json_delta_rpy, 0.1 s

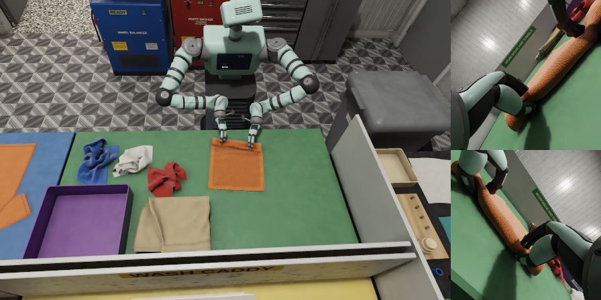R 515 -78 819, 51 -6 -86, 86 6 51, 16, tips 13 27 103, 18 54 105, 4 57 105. L 556 69 818, 57 -7 -82, -78 25 -57, 14, tips 13 -28 103, 18 -53 104, 3 -56 104. Base. Camera 1381 -171 1953, -58 8 -81, 6 100 5

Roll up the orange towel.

{"right": {"position": {"x": 1.0, "y": -0.1, "z": 0.5}, "rotation": {"roll": -0.1, "pitch": -2.2, "yaw": 0.0}, "grip": 0.08}, "left": {"position": {"x": 0.4, "y": -0.2, "z": 0.2}, "rotation": {"roll": -0.1, "pitch": -1.4, "yaw": 0.0}, "thumb": {"thumb_x": 0.0, "thumb_y": 1.2, "thumb_z": 0.1}}}
